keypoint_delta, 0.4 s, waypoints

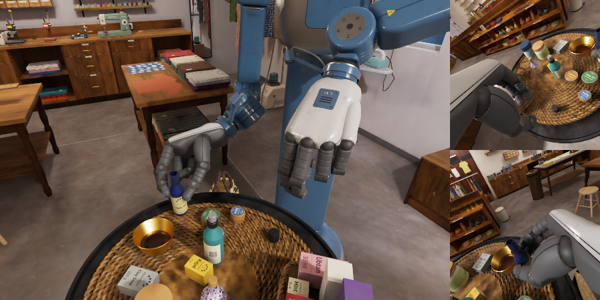R -121 418 518, -19 60 -78, -97 0 24, 26, tips 21 40 177, 34 86 178, 9 89 178, -14 61 79, -31 60 72. L 144 337 449, 0 100 0, 53 0 85, 32, tips 21 -40 177, 34 -93 178, 9 -93 177, -14 -57 94, -30 -55 84. Camera 1536, -1 51 86, 100 2 0

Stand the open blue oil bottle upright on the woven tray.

R501520502484496499511496493t501518495i498491497m499490496r499500500l501500500 L499500500t500500500i500500500m500500500r500500499l500500500
